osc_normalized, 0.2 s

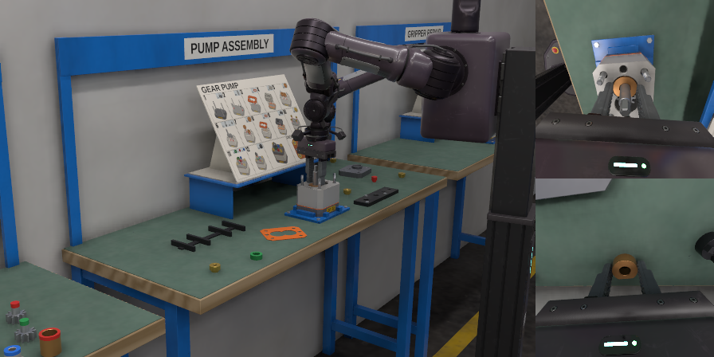R 632 -378 873, 17 -2 -98, 8 100 0, 38. L 429 93 955, 0 0 -100, 94 -34 0, 34. Base. Camera -281 1793 1444, 44 -86 -26, -89 -46 1

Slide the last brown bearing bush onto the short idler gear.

[0.000, 0.000, 0.000, 0.000, 0.000, 0.000, 0.60, 0.000, 0.000, 0.000, 0.000, 0.000, 0.000, 0.18, 0.000, 0.000, 0.000]
